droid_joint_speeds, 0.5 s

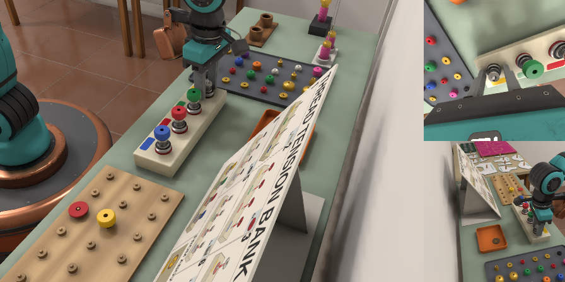R joints -27 2 109 0 69 -166, 595 271 50, 0 0 -100, 23 -97 0, 39. Camera 1079 -226 536, -50 54 -68, 72 70 2

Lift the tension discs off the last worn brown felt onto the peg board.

[0.00, 0.00, -0.01, 0.02, 0.01, -0.01, 0.82]
